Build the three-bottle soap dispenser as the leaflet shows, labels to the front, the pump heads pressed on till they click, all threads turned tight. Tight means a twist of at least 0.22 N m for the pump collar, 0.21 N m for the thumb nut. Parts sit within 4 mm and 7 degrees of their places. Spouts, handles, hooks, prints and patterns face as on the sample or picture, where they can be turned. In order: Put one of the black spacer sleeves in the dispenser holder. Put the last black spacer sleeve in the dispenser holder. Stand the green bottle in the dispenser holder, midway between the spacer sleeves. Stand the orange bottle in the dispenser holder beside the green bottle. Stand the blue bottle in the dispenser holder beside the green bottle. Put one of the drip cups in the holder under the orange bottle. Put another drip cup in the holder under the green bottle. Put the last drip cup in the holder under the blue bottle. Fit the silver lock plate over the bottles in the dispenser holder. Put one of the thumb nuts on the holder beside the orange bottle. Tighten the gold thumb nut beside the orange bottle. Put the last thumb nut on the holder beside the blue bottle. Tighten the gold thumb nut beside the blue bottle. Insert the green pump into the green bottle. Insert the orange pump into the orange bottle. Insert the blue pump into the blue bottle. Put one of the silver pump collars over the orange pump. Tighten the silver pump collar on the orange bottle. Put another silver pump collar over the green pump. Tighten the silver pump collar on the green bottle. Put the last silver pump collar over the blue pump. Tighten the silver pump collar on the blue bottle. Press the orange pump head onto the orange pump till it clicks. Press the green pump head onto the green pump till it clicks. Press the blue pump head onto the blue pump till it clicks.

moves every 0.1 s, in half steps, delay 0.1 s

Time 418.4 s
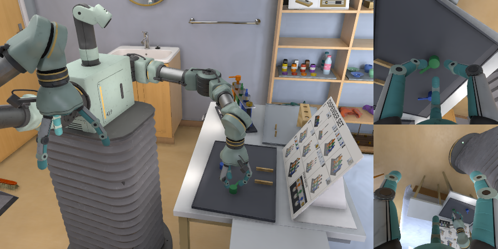C528 R432590400500600500538500592142t500418647i571541647m429541647e373567387 L538670463500600501426500432039t500528647i524486646m476486646e520602531

hold
hold
L499496502
hold
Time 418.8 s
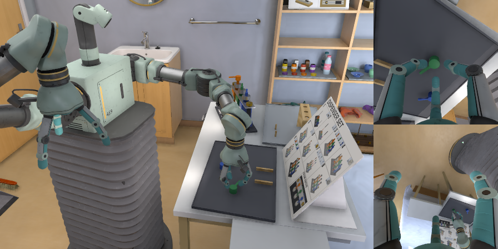C528 R432590400500600500538500592142t500418647i571541647m429541647e373567387 L538670463500600500427500432039t500528647i524486646m476486646e520602531

L500498503
L500502503500496500500
L503512502500494500500
L504522501500492500500
L504530501t500494499i497502500m504502500
